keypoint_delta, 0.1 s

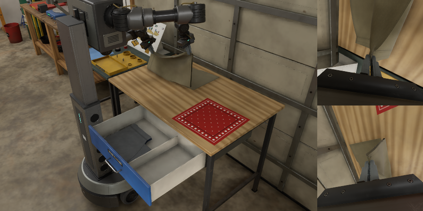R 184 783 1765, 27 94 21, -72 34 -60, 3. L -73 913 2090, 34 90 27, -69 43 -58, 5. Base. Camera 1226, -1 56 83, 100 3 0

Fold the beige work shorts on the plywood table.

R501505502499500498505497503 L501502501503498502496502497 B500500500
